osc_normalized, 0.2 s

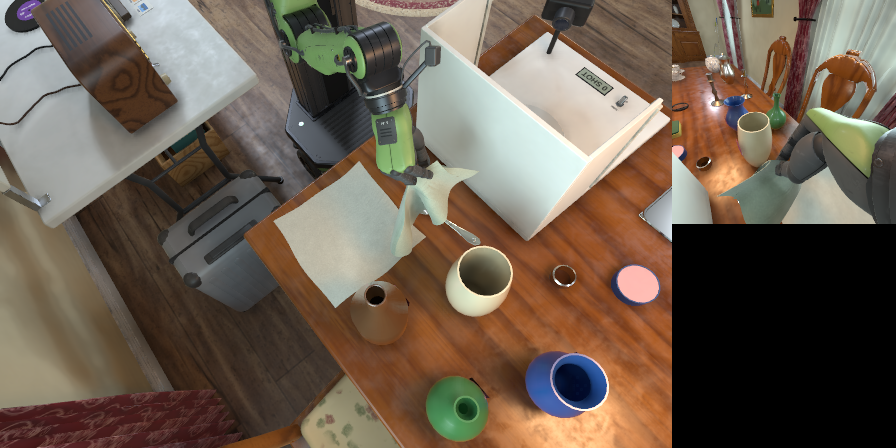R 705 -277 288, 36 30 -89, 62 -78 -1, 0, tips 13 36 124, 18 44 123, 6 45 63, -10 43 56. Camera 950 -541 983, -37 12 -92, 61 78 -14

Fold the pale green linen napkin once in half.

[0.000, 0.000, 0.000, 0.000, 0.000, 0.000, 1.00, 0.000, 0.000, 0.000, 0.000, 0.000, 0.000, 0.000, 0.000, 0.000, 0.000, 0.000, 0.000]
